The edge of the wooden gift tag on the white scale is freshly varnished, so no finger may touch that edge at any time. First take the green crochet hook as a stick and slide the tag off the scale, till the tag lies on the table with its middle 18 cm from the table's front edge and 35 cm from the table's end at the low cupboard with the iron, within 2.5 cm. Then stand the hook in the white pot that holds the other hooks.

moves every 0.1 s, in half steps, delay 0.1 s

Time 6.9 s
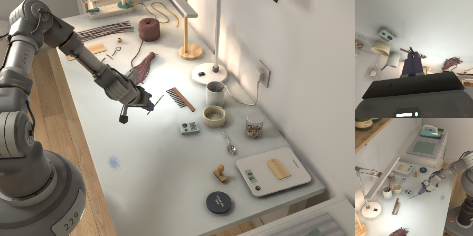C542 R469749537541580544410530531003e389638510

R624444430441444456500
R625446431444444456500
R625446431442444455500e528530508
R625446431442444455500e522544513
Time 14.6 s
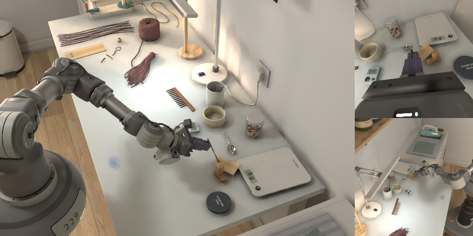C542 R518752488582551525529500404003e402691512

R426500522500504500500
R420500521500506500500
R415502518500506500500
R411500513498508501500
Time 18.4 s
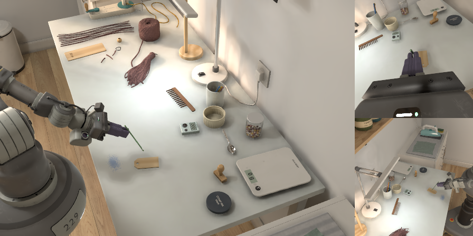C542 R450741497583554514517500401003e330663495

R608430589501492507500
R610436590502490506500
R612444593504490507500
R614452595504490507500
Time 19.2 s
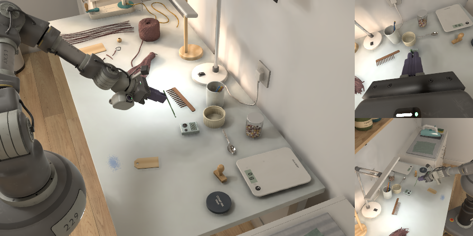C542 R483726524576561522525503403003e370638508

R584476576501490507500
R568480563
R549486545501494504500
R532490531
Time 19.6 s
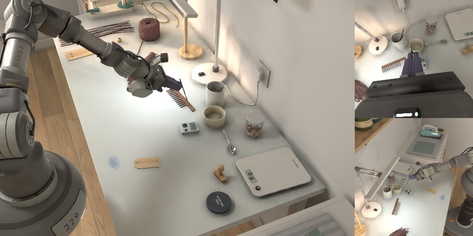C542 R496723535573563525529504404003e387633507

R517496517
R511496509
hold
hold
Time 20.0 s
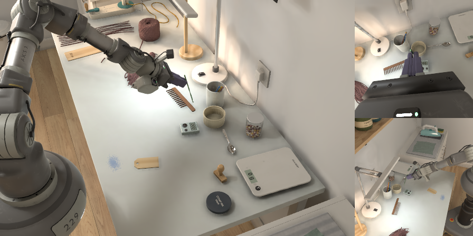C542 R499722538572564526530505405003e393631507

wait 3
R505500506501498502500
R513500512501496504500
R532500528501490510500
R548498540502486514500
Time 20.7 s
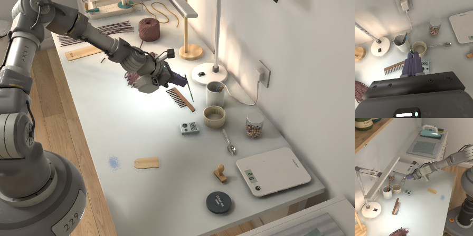C542 R500722539572564527531505405003e394631506

R564498556502482517500
R575496565501478520500
R580494571503476521500
R584490573503474521500
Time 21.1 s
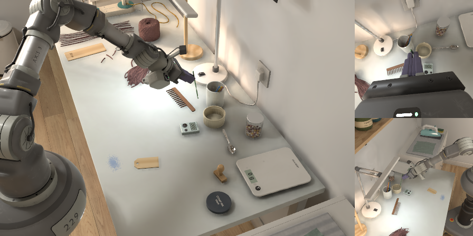C542 R507723546565569532537508408003e412626500

R584486573504476520500e703522386
R582486567506478519500e681552394
R567502556506482516500
R549526542505486512500
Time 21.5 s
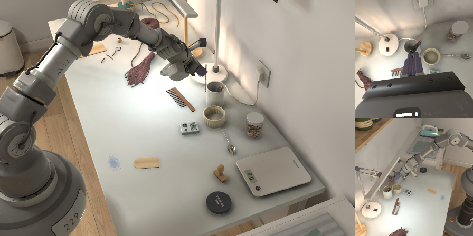C542 R519723557553576539547512413003e441628485

R528552529
R511570522
R500582518
R495586515
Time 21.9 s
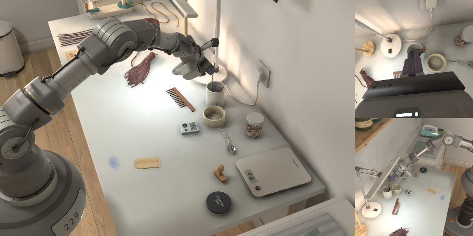C542 R525728562546577543551516416003e453639480

R493584514
R493578514
R495566512
R495554510
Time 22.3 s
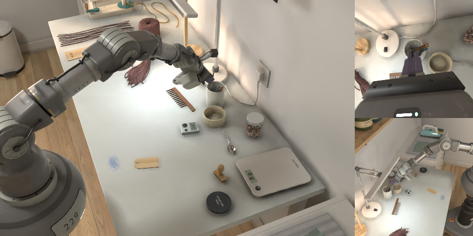C542 R525740564546577543551517416003e453649484

R495540507
R498528504500500500517
R498518501
hold
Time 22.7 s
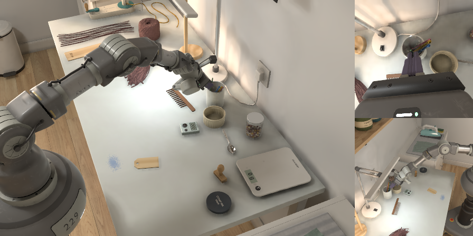C542 R524748566546577544552517416003e453655486

hold
hold
hold
hold
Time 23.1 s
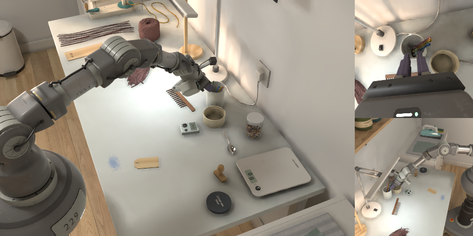C542 R524749566546577543552517416020e453656486

hold
R496494495
R492486491500500500540
R483474483502500499540
R473462475500500500540
R463452466500500500540
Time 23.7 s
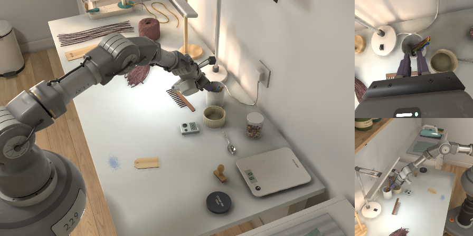C542 R523747565546577544552517416020e452653486

R456444459500500500540
R448440449500500500540
R444438445500500500534
R447442445
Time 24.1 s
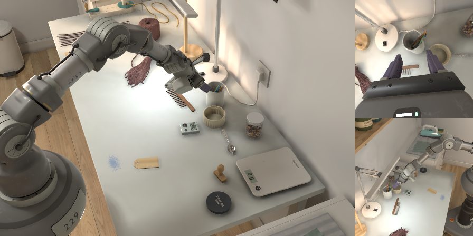C542 R517739559546577544552517416074e447640486

R451448450
R460460460
R472472471
R483482483
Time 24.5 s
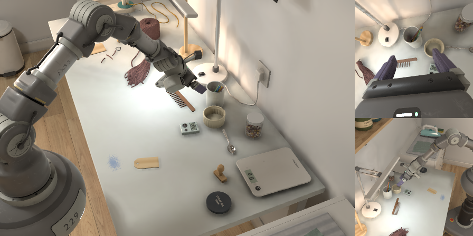C542 R510732552546577544552517416094e439627486

hold
hold
hold
hold
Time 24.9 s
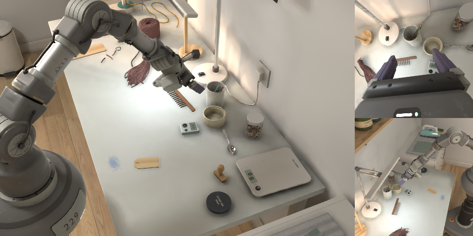C542 R508730550546577544552517416094e437624486

hold
hold
hold
hold
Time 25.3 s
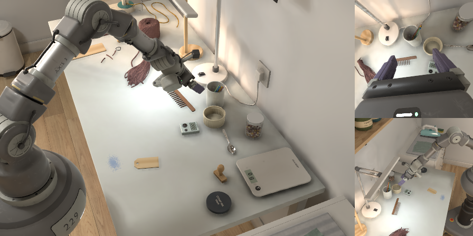C542 R508730550546577544552517416094e437624486

hold
hold
hold
hold
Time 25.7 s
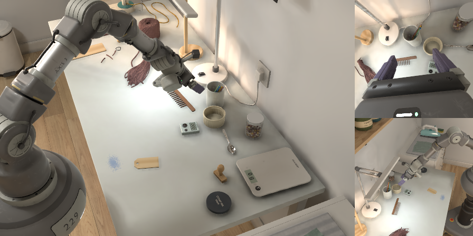C542 R508730550546577544552517416094e437624486

done
